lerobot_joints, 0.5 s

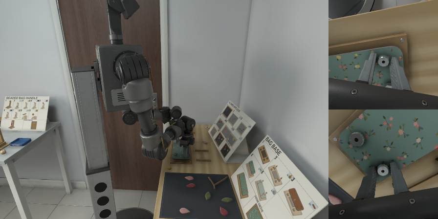R joints 9 -2 -41 90 26 -99 63, 401 -52 43, 0 0 -100, 74 67 0, 27. L joints 3 -2 -18 96 -7 -99 -23, 411 130 44, 0 0 -100, 74 67 0, 27. Torso joints 923. Base. Camera -65 -976 714, 31 89 -34, 94 -34 -2
{"right_j1.pos": 8.7, "right_j2.pos": -2.3, "right_j3.pos": -41.1, "right_j4.pos": 89.7, "right_j5.pos": 26.1, "right_j6.pos": -99.0, "right_j7.pos": 63.0, "right_grip.pos": 24, "left_j1.pos": 3.0, "left_j2.pos": -2.4, "left_j3.pos": -17.7, "left_j4.pos": 95.6, "left_j5.pos": -7.3, "left_j6.pos": -99.3, "left_j7.pos": -22.9, "left_grip.pos": 24, "t1.pos": 923.4, "forward.pos": 0.0, "left.pos": 0.0, "turn_left.pos": 0.0}

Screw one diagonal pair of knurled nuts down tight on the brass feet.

{"right_j1.pos": 6.0, "right_j2.pos": -4.4, "right_j3.pos": -30.4, "right_j4.pos": 91.0, "right_j5.pos": -3.8, "right_j6.pos": -98.4, "right_j7.pos": 11.6, "right_grip.pos": 24, "left_j1.pos": 4.9, "left_j2.pos": 1.0, "left_j3.pos": -28.4, "left_j4.pos": 95.1, "left_j5.pos": 20.8, "left_j6.pos": -99.4, "left_j7.pos": 30.5, "left_grip.pos": 24, "t1.pos": 923.4, "forward.pos": 0.1, "left.pos": 0.0, "turn_left.pos": 0.0}
